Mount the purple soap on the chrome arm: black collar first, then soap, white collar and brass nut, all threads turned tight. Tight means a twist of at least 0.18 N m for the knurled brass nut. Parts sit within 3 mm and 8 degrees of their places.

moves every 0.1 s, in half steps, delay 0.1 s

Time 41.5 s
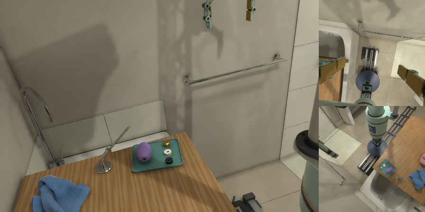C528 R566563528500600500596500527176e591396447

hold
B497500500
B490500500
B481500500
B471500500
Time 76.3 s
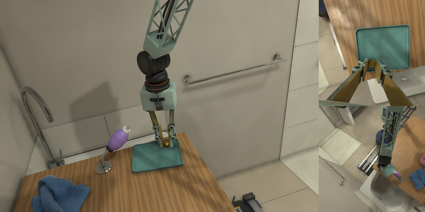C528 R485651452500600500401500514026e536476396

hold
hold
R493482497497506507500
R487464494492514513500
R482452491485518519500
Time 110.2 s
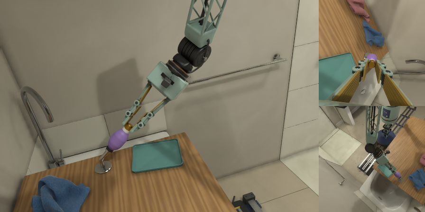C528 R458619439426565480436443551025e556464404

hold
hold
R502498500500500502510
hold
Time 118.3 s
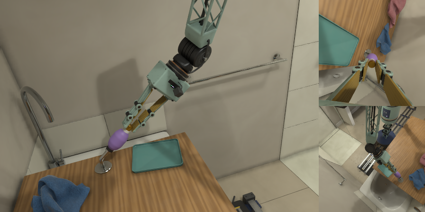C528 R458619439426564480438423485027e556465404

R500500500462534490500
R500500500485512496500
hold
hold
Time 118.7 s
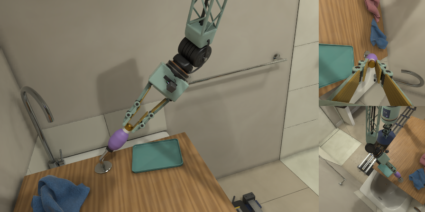C528 R458619439426564480433427515025e556465404

R500500500500502500516
hold
hold
hold
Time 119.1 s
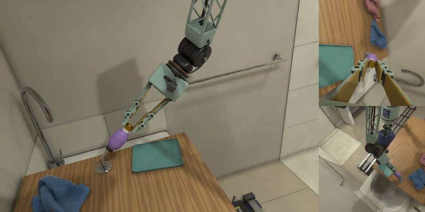C528 R458619439426564480433427515041e556465404

R502498500
R512486502
R529472508500500500519
R545452513
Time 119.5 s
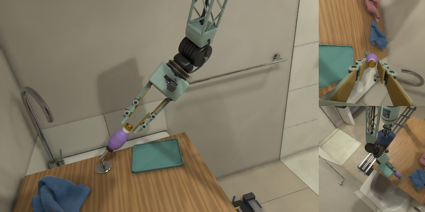C528 R460617440426564480433427515042e559462404

R551438515498500498532
R546434511498498498500
R538442510500498500528
R525460506
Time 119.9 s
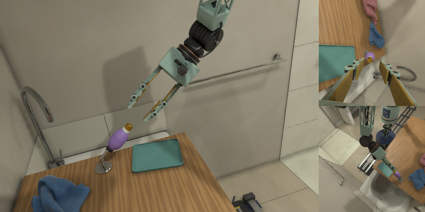C528 R470603443426564481433427516072e568450402

R515472504
R509484503
R504490501
hold
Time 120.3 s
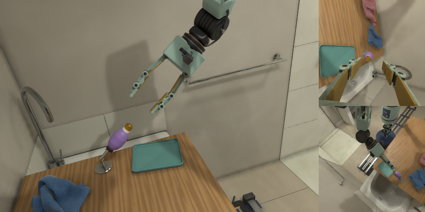C528 R474598444426564480433427515078e570447401

hold
hold
hold
hold
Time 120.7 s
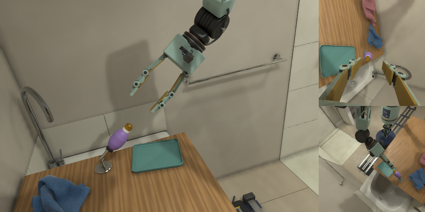C528 R474598444426564480433427515078e570447401

hold
hold
hold
hold
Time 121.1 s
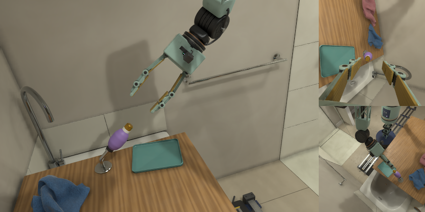C528 R474598444426564480433427515078e570447401

hold
hold
hold
hold
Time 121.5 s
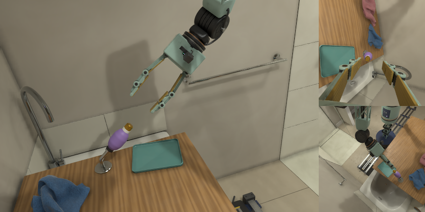C528 R474598444426564480433427515078e570447401

done
